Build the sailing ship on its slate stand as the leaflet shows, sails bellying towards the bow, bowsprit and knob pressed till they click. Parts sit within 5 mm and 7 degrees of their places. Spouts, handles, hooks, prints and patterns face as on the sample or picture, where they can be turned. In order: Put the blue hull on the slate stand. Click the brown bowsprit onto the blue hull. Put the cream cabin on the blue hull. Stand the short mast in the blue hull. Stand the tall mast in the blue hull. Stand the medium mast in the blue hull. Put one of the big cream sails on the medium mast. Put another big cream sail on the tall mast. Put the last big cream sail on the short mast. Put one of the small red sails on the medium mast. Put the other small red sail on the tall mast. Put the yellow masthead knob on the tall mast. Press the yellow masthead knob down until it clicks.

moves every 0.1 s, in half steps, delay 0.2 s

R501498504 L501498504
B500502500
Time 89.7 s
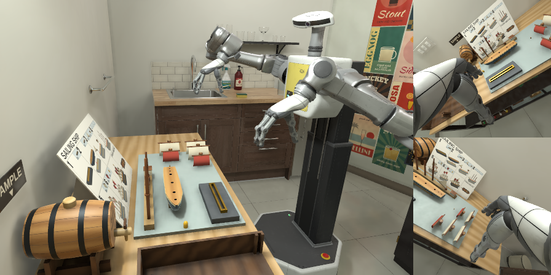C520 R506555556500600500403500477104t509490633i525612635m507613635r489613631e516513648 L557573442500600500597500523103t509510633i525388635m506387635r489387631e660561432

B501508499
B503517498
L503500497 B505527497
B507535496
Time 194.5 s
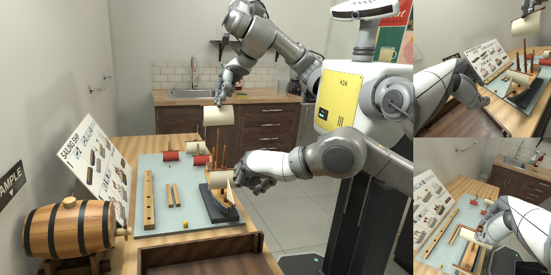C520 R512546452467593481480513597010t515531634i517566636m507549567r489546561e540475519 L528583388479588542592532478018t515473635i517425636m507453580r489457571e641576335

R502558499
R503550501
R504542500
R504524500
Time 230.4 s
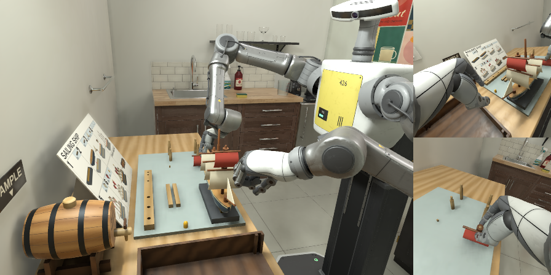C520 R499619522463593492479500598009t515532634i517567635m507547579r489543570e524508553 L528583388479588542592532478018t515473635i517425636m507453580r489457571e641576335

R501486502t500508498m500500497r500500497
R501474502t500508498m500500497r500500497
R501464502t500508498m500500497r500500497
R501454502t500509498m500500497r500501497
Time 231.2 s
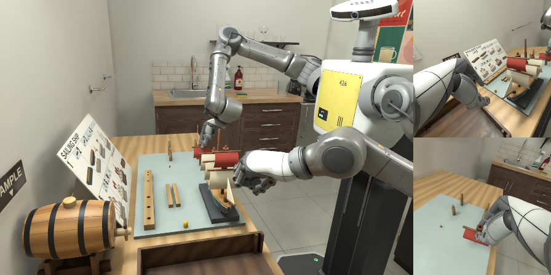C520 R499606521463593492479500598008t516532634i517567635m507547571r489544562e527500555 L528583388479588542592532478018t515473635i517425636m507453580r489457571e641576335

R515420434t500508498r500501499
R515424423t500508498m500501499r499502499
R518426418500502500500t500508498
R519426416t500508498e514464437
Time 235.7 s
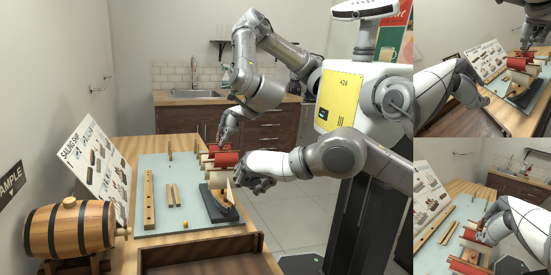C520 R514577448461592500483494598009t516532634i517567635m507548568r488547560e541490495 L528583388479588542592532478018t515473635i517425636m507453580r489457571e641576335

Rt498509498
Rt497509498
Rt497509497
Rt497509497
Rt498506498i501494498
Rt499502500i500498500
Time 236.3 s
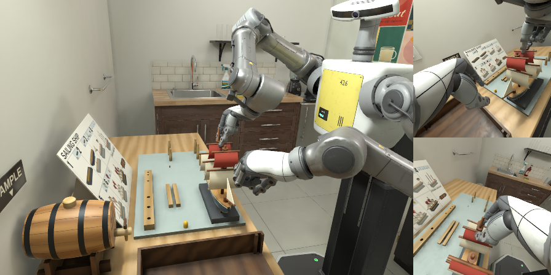C520 R514577448462592499483494598009t516533634i517567635m507548568r488547560e541490495 L528583388479588542592532478018t515473635i517425636m507453580r489457571e641576335

R503500503t500500501i500501500
R503498501t500499500
R503494501i500501500
R503484503t500499500i500501500
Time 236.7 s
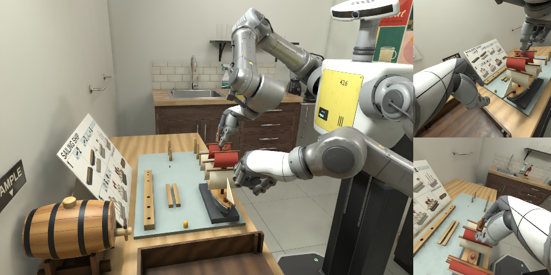C520 R514577448461592499483494598010t515531635i516568636m507548568r488547560e541490495 L528583388479588542592532478018t515473635i517425636m507453580r489457571e641576335

R506476504t500497500i500503500
R508468505t499494500i500506500m500499503r500498503
R510464505t499492500i500509500m500500505r500499505
R508474503m500500506r500499506
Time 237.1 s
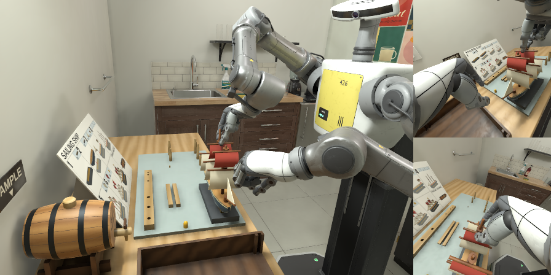C520 R514574448462592499483494598013t515530635i517570636m507548568r488547560e541489496 L528583388479588542592532478018t515473635i517425636m507453580r489457571e641576335

Rt500497500m500500507r501499506
Rm500500506r501499505
Rm500499505r501498504
R503498503r500499503 L500500504t500501500
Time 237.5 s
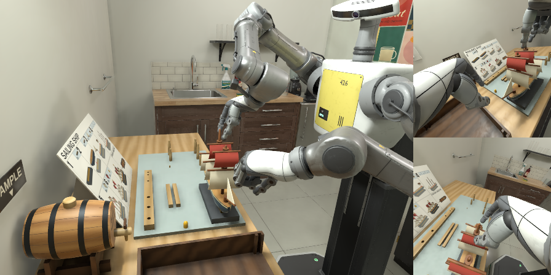C520 R516569448461592499483494598024t514523635i516579636m507548575r489545567e542486497 L528583388479588542592532478018t515473635i517425636m507453580r489457571e641576335

R516490507 L490506513496506500500i500499500
R530480512 L472516522493512498500
R542472526500494500500m499500501 L452530536486518497500
R539472545499488498500 L435542547481524496500
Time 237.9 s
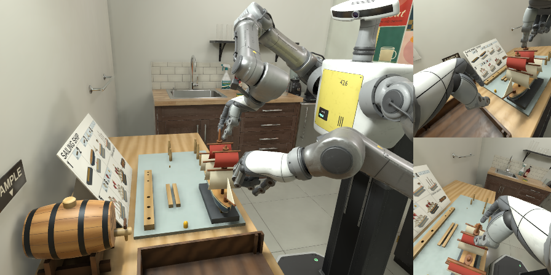C520 R517569449462592499483494598024t514523634i517579636m507547579r489544571e542485497 L527584389480589542592532477018t515474635i517425636m507453580r489457571e639576335

R512488568500478496500m500500501 L423548556479530495500
R480510587502470493500e480478587 L418550560478532493500
R462522596501466491500e476488599 L417550562478532493500
R460522595501466491500 L418552560477532496500
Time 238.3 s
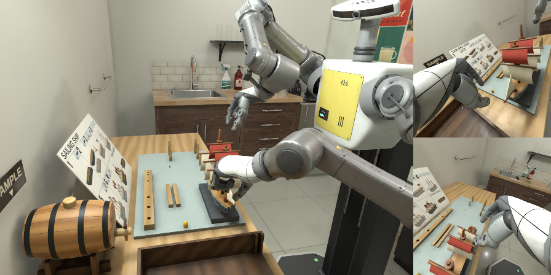C520 R523565457462593496474494597024t514523634i517579636m506547580r489544571e542478506 L515592397489594534587525458019t514474635i517424636m507453580r489457571e619576337

R463522594502466493500 L422554558477530496500
R463522594502464493500 L429558553480528497500
R463522594502464493500 L446564543484522498500
R463522592502466493500 L464570529489514498500
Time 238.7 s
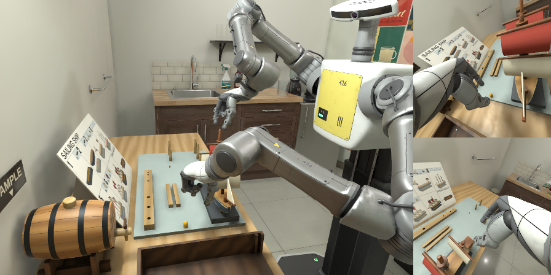C520 R514570475470595488451496587024t514522634i517579636m507547580r489544571e538476528 L497604408501598520576513436019t514474635i517424636m507453580r489457571e594577347

R463522587500468494500e508512615 L482564515494508500500
R467520581500470494500 L496550506
R475514563500476496500 L503528501
R483508545501484497500
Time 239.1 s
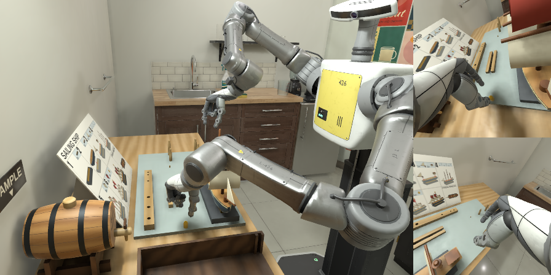C520 R506575494479596482430499572024t514522634i517579636m507547580r489544571e537477553 L488618414505599511567505426019t514474635i517424636m507453580r489457571e583580356

R493504522
R498502507500498500500
hold
hold
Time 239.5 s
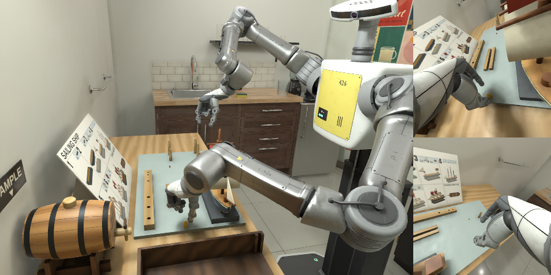C520 R502578504484597480422500562024t514523634i517579636m507547580r489544571e540479567 L489622414504599511567505426019t514474635i517424636m507453580r489457571e583582357

hold
hold
L501508502t501495500i500504500
L500520500t501493500i499506500
L503526501
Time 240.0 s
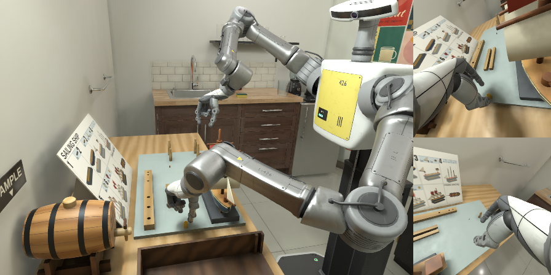C520 R502578503484597480422500562024t514523634i517579636m507547580r489544571e540480567 L488622414504599511567506426019t514474635i517424636m507453580r489457571e583582357

L503524501t501495500i500506500
L503522501t501495500i501507500
L502520499t501495500i501507500
L503512501t501495500i501507500
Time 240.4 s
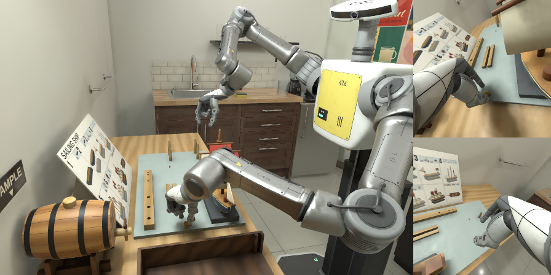C520 R502578503484597480422500562024t514523634i517579636m507547580r489544571e540480567 L488627414504599511567506426009t516467635i516430636m507453580r489457571e584584358

Li501507500
Lt500496498i500505498
Lt501492497i501508496m500500498r500500498
Lt501487496i502512495m500500496r500500497
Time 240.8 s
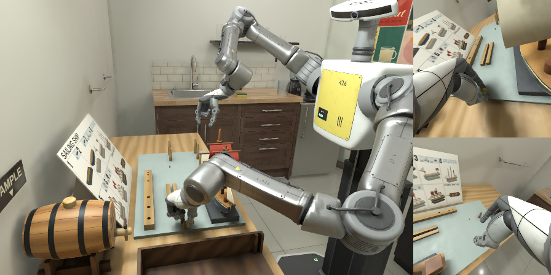C520 R502578503484597480422500562024t514523634i517579636m507547580r489544571e540480567 L488630414504599511567506426002t516463635i517436637m507453580r489457571e584585359

Lt501487496i502511496r500500497
Lt501488496m500500497r500500497
Lt501489496m500500497r500500497
L503494501t501489496m500500497r500500497
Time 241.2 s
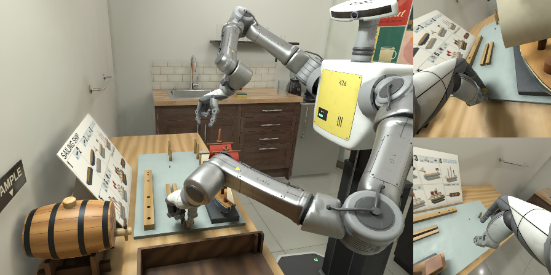C520 R502578503484597480422500562024t514523634i517579636m507547580r489544571e540480567 L488630414504599511567506426001t516462634i517437635m507453577r489457569e584585359

L501478502t501489497m500500497r500499497
L501458502498498501500t501489497m500500497r500499497
L502430510498494501500
L504406520500490500500t501489496m500500497r500499497
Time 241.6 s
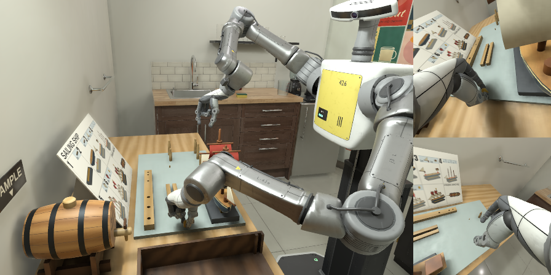C520 R502578503484597480422500562024t514523634i517579636m507547580r489544571e540480567 L488628414504599511567506426001t516462634i517437635m507452574r489456565e584585359

L505394535500484500500t501489496m500500497
L508392544498480501500t501489496m500500497r500499498
L512392549498478501500t501489497m500499498r500499499
L520392550498478501500
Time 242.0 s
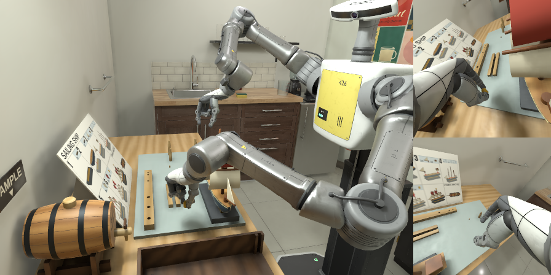C520 R502578503484597480422500562024t514523634i517579636m507547580r489544571e540480567 L488611418503599511573505432001t516462634i517437635m507452570r489455561e582579356

L527396552497478499500
L533398552497478499500
L542400552498480501500
L548404552498480501500
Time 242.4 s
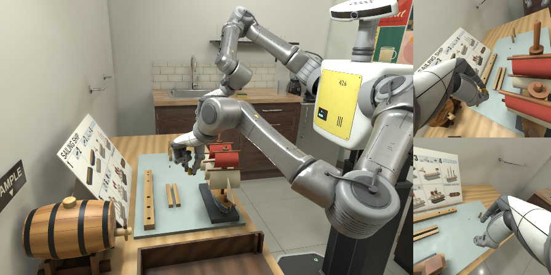C520 R502578503484597480422500562024t514523634i517579636m507547580r489544571e540480567 L492589428501600509583505444002t516462634i517437635m507451568r489454560e576572357

L556408551498480501500
L563412551500482500500
R503498501 L565422552500482500500
L563438551499482498500
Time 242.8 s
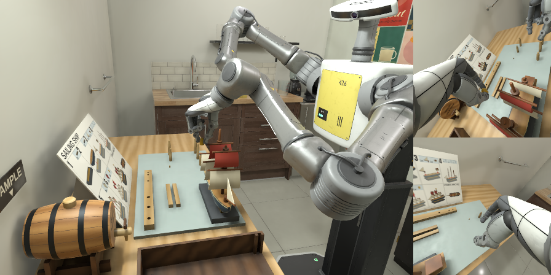C520 R502578503484597480422500562024t514523634i517579636m507547580r489544571e540480567 L501569438499600508590505457002t516462634i517437635m507451568r489454560e569564360

L546480536497488499500
L524516518
L509524507
L504510500501500497500
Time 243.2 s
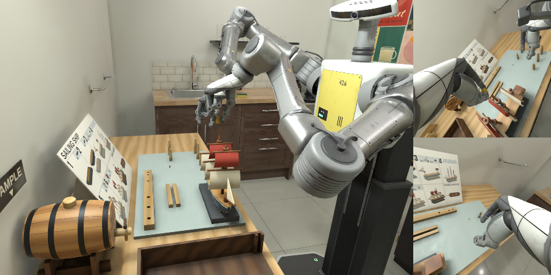C520 R502578504484597479422500562024t514523634i517579636m507547580r489544571e540480567 L513558448497600507595505469002t516462634i517437635m507451568r489454560e561557365

hold
L503498501500500500500
hold
hold
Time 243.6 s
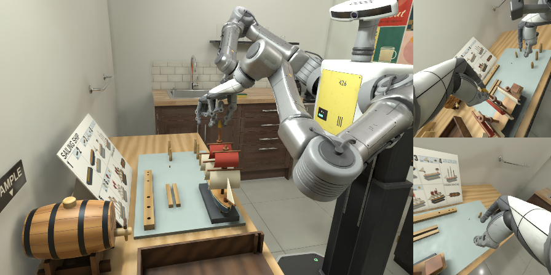C520 R502578503484597480422500562024t514523634i517579636m507547580r489544571e540480567 L514561449498600507595504469002t516462634i517437635m507451568r489454560e562559365

hold
L501504497503500501500
L503510497
L504510499503500501500
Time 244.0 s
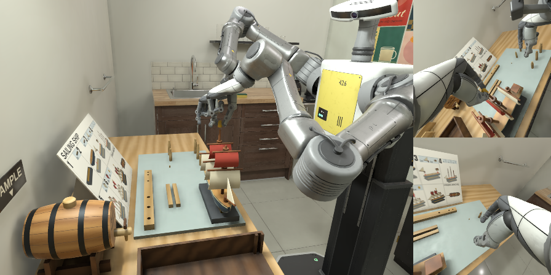C520 R502578504484597479422500562024t514523634i517579636m507547580r489544571e540480567 L513561449498600507595504469002t516462634i517437635m507451568r489454560e562559365

L503508501e504520505
L503510501e504520505
L503512501e504512500
hold
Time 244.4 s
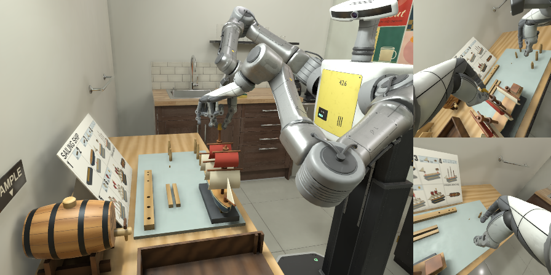C520 R502578504484597480422500562024t514522634i517579636m507547580r489544571e540480567 L513563448497600509595505469002t516462634i517437635m507451568r489454560e563562365

hold
hold
hold
hold
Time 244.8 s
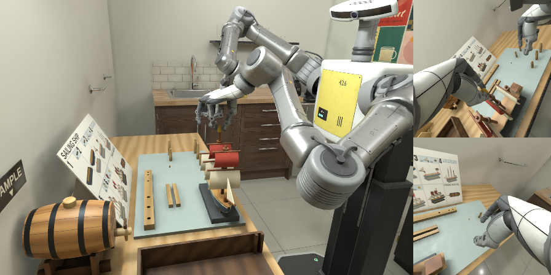C520 R502578504484597480422500562024t514523634i517579636m507547580r489544571e540480567 L513565448497600509595505469002t516462634i517437635m507451568r489454560e564563365

L502500499t501494498i501506498
Lt500499500i500501500
L503498501t500501500i500499500
L503494501
L503486501t500501500i500499500
L503476501t500501500i500499500
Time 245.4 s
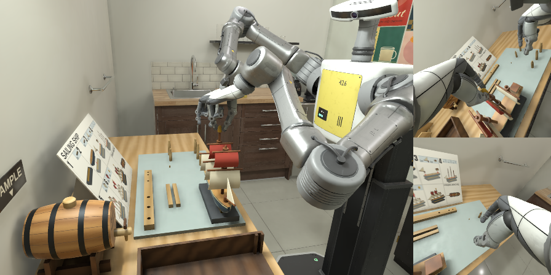C520 R502578504484597480422500562024t514523634i517579636m507547580r489544571e540480567 L513565448497600509595506469003t516463634i517436636m507451568r489454560e564563365

L503468501t499505500i499495500m500500501r500500501
L503464501t499508500i499491500m500499504r500502505
L502474499t498509500i499490500m500501507r500503507
Lt499506500m500504506r500502507
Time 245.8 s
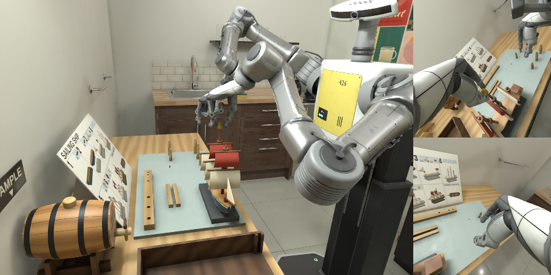C520 R502578504484597480422500562024t514523634i517579636m507547580r489544571e540480567 L513561448497600509595506469006t516466634i517434636m507451568r489454561e562560365

Lm499502506r500501506
Lm499501504r500500504
R501498497t500501500i499499500 L504500499m499499504
R500494483 L507506484503500501500
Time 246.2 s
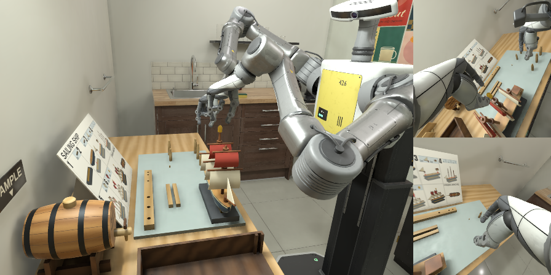C520 R502578504484597480422500562024t514523634i517579636m507547580r489544571e540480567 L513558448497600509595505469018t515474634i516425636m507454576r489457569e562558365

R498488462503504501500i500499500 L512514465505500502500m500499502
R497478431504506500500 L518524435510498505500
R494472408504508500500e482492404 L524534411516498507500
R495468393504508500500e484492392 L527540397518498508500
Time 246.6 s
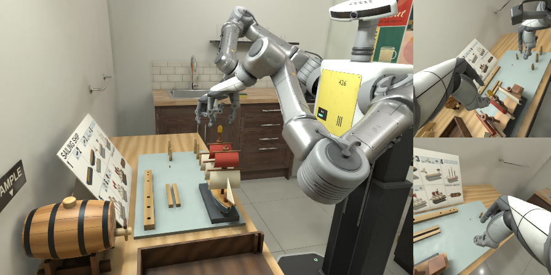C520 R501577500484597480422500563023t514523635i516579636m507547580r489544571e539479563 L514559445496599510595507469019t514474634i516424636m506453579r489457571e565560362

R495466388504508500500e489498388 L530542394516500509500
R497466392506508500500e493504389 L529542397516500509500
R499468393504508500500e500508389 L527542399516498509500
R504466393504510500500 L527542399518498508500e644544468
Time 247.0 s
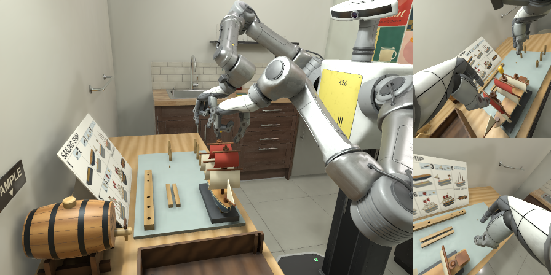C520 R500571479483597485426498567023t514523635i516578636m507547580r489544571e536477542 L519567426491597522595515471020t514474634i516424636m507453580r489457571e590571347

R513466394504510500500 L527544397516498509500
R533468402504508500500 L526542400516498509500
R550474412503508501500 L525540409516498507500
R551498437503506501500 L521530432511498506500
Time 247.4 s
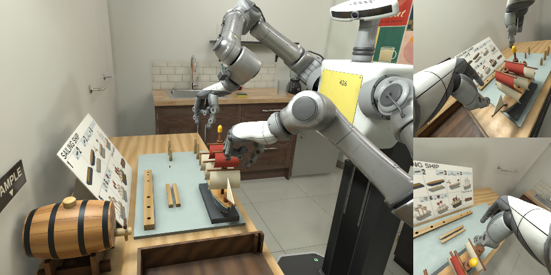C520 R501564457483598491431495572023t514523635i516578636m507547580r489544571e538478519 L524576405484593534593525474020t514474634i516424636m507453580r489457571e620580339

R541524461 L514520454506498504500
R521538483500502500500 L507510478
R506536498 L500502496502500499500
R501522504
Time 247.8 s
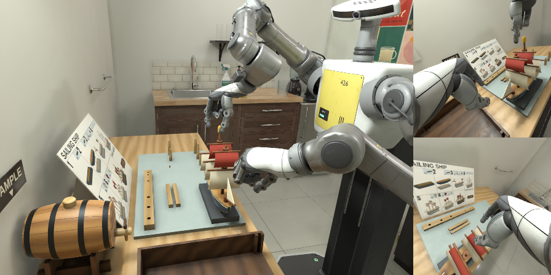C520 R510564442482598494434493575023t514523635i516578636m507547580r489544571e542480504 L528582389479588542592532478020t514474634i516424636m507453580r489457571e638583339

hold
hold
L505498502
hold
